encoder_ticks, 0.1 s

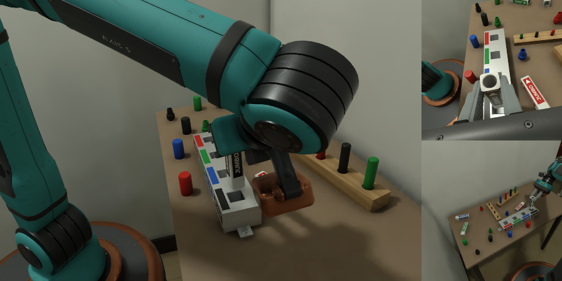R joints 50 1 110 34 108 41, 445 -277 152, 5 79 -62, 100 -6 0, 25. Camera 266 -667 402, 29 82 -49, 92 -38 -9
2622,2062,3305,2438,3274,2518,25

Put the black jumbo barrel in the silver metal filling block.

2657,2064,3326,2480,3259,2540,1
